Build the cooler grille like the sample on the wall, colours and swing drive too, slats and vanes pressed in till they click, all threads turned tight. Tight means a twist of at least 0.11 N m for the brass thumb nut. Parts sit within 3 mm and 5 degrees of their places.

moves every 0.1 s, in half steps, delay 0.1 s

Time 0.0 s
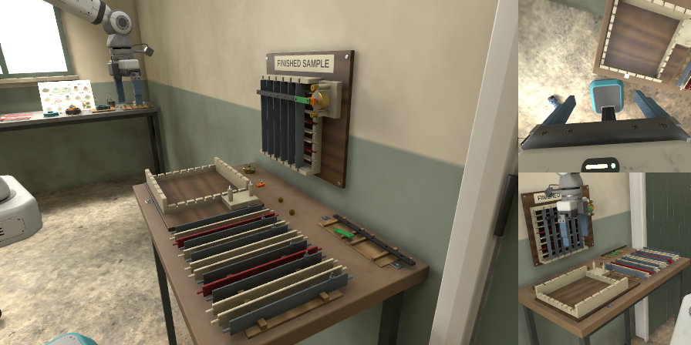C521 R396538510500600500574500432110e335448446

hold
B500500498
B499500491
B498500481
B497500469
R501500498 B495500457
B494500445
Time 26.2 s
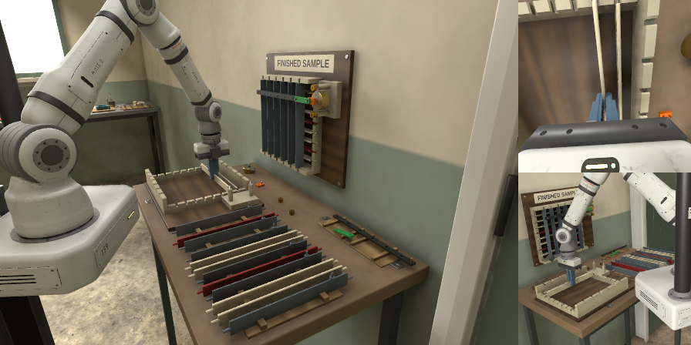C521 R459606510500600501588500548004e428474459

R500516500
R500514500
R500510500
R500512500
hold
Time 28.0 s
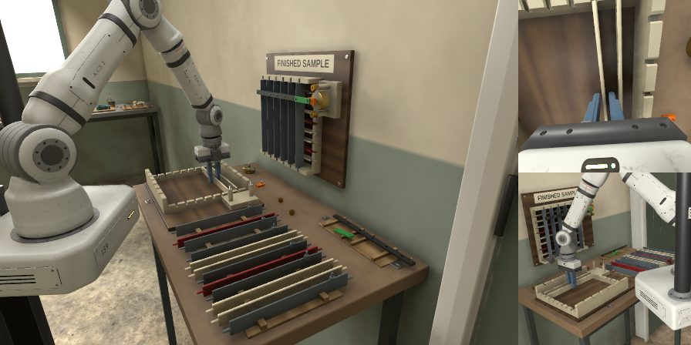C521 R459608510499600500588501548015e429475460

R500458496
R503434490
R507428476500508500500
R515444455500520500500
R521466436500530500500
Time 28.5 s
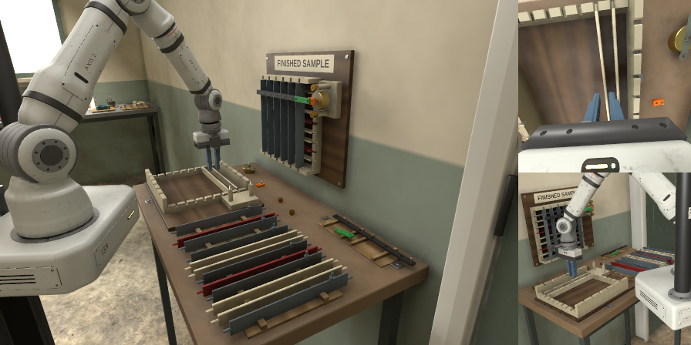C521 R461593504500600501591500542015e425466450

R528484421500536500500
R529496415500538500500
R528500412500538500500
R528500412498538499500
R529500411498538499500
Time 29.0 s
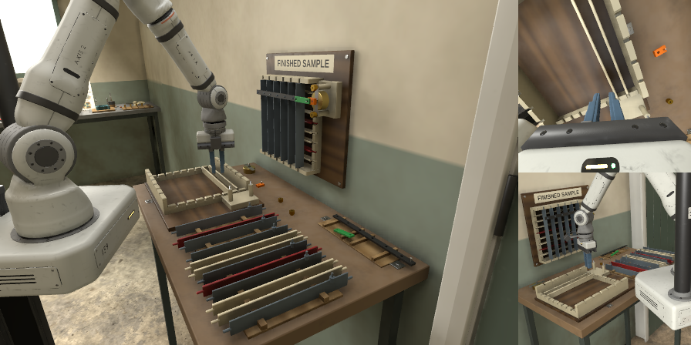C521 R467591484500600501599500512015e426461440

R529500411497538501500
R531500412499538502500
R528500412500538500500
R528500412498538499500
R530500413498538499500
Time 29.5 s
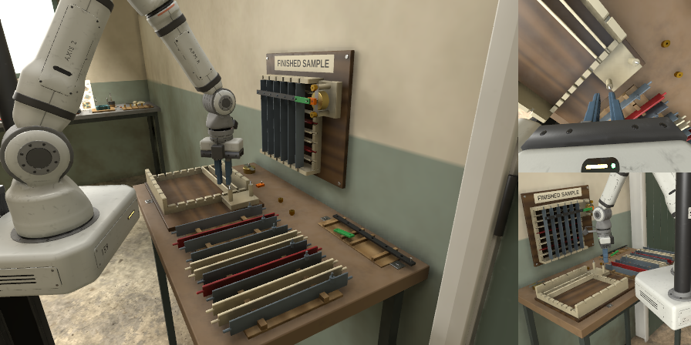C521 R475591460500600501597501476015e429458428

R531500412498538499500
R529500411498538499500
R528500412498536499500
R530500413500536500500
R531500412500538500500
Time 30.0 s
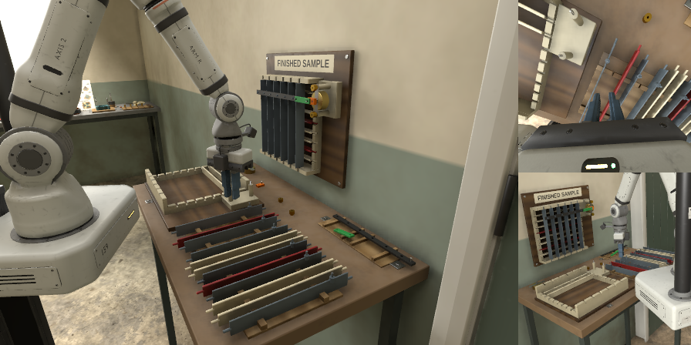C521 R484591434500600501581501441015e433456415

R529498411497538501500
R528498412497538501500
R528504417498538499500
R527512423498538499500
R520526438498530499500
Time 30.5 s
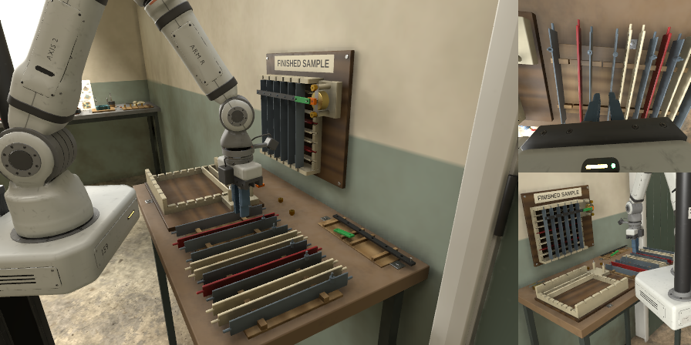C521 R492592411500600500555500417015e437457405

R515544455500518500500
R509548473500508500500
R505538487
R500522496
R500512500
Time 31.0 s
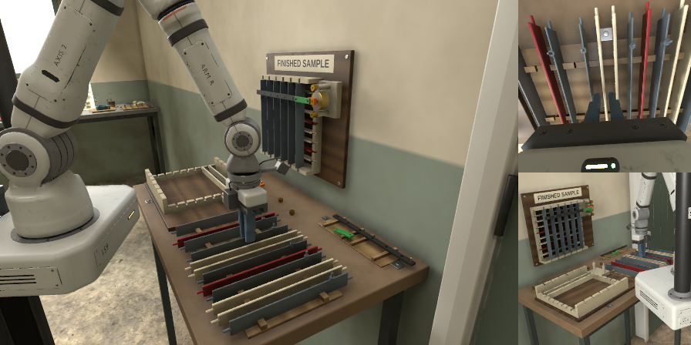C521 R494602404500600501548500412015e446462402

hold
hold
hold
hold
hold
R497510501
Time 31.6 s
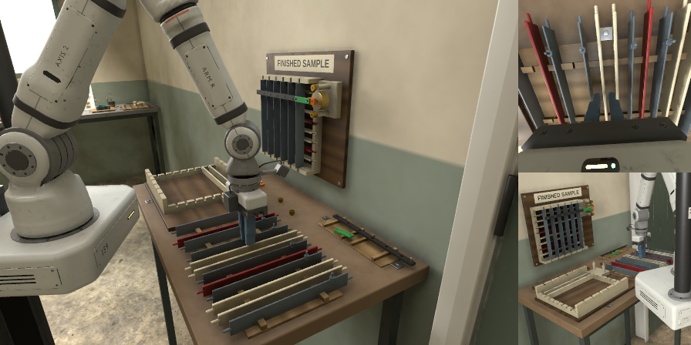C521 R494603404500600500548500412015e447463402

R497522501
R499530502
R500530500
R500524500
R500516500
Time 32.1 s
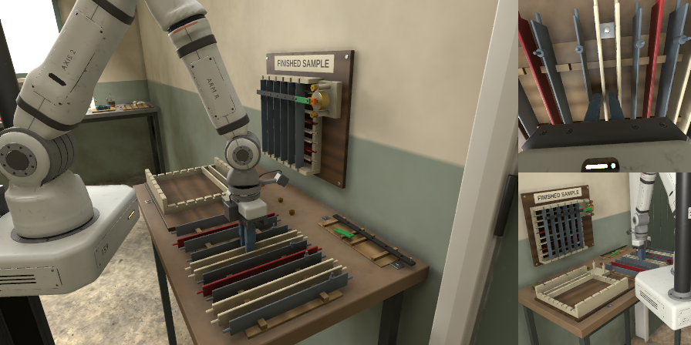C521 R494610404500600500548500412015e452467402

R500508500
hold
R498502499
hold
R500500500
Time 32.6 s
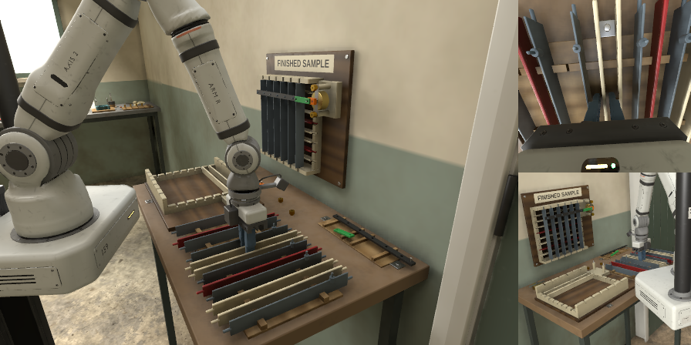C521 R494611404500600500548500412015e453467402

hold
R500498500500500500485
hold
R500500500
hold
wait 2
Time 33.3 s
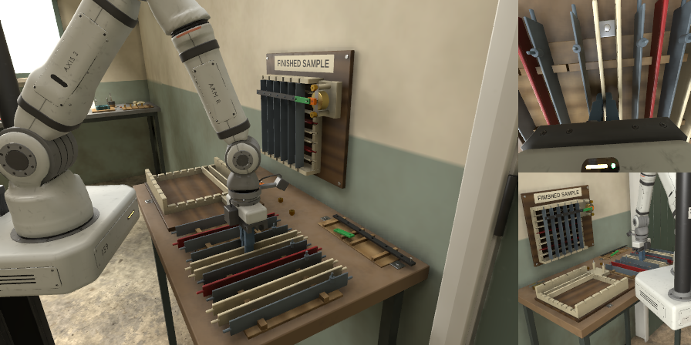C521 R494611404500600500548500412004e453467402

R500498500
R500488500
R500472500
R499444502
R498420503
R492416518500494500500
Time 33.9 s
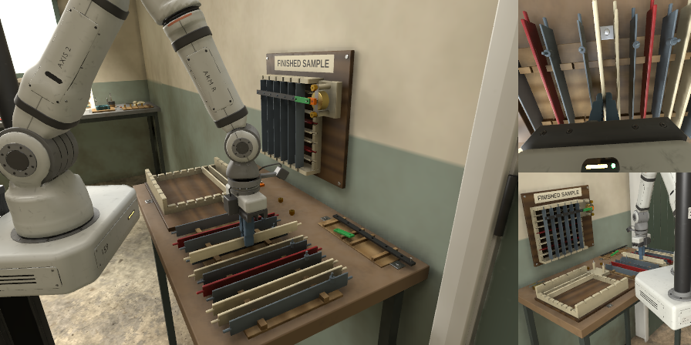C521 R494602404500600500548500412004e448464402

R485428538500486500500
R478454557499476502500
R471478569499466502500
R468494579500462500500
R468498583503462499500
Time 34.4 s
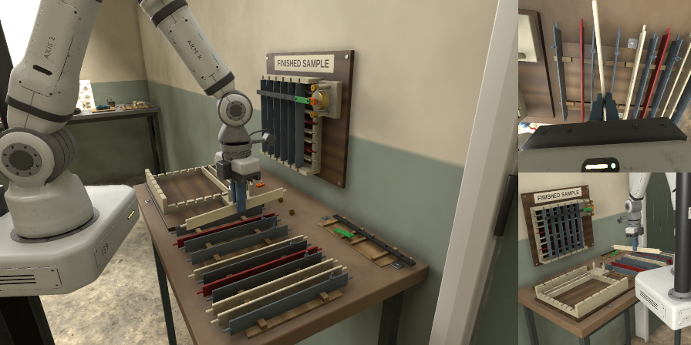C521 R488589418500600499565500424004e433455407

R467500585502464501500
R465500584502464501500
R465500584500462500500
R465500584500462500500
R467500585502464501500
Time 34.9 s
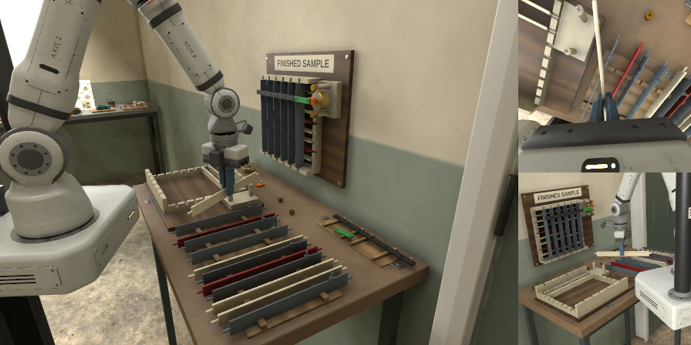C521 R479589441500600499587499451004e429454416

R468500583502464501500
R468500583502462501500
R467500585502462501500
R467500585502464501500
R465500584502464501500
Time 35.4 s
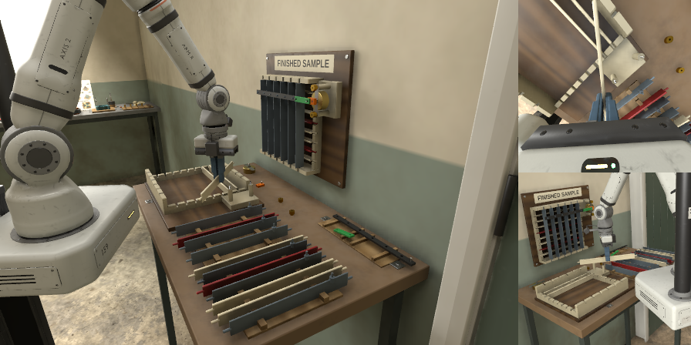C521 R470589463500600500599500484004e426456426

R465498584502462501500
R465500584500462500500
R468500583500464500500
R468500583502464501500
R466500582502462501500
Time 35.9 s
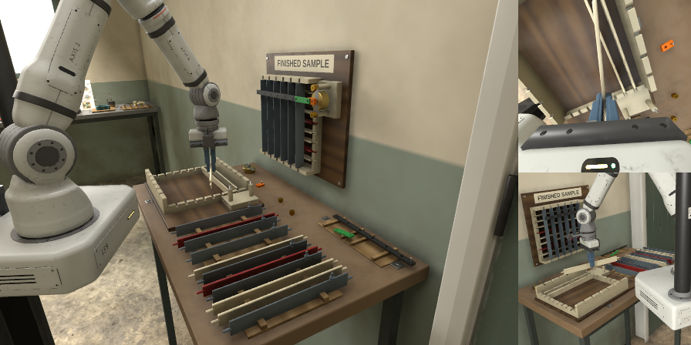C521 R461589486500600499598500518004e423459438

R467504580502462501500
R470516571502466501500
R478532557502472501500
R485546538500484500500
R492554521501494498500
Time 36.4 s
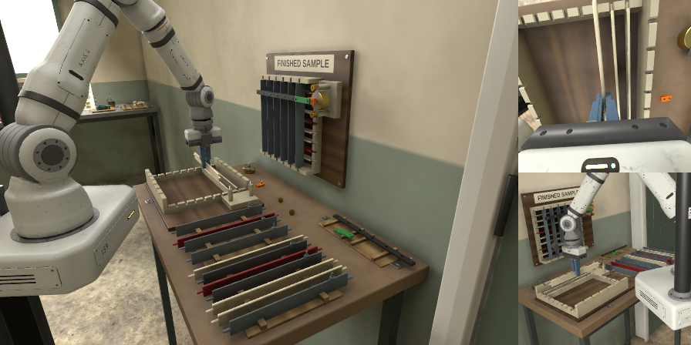C521 R453594505499600500588501547004e421464450

R497544510
R499528502
R500512500
R500506500
hold
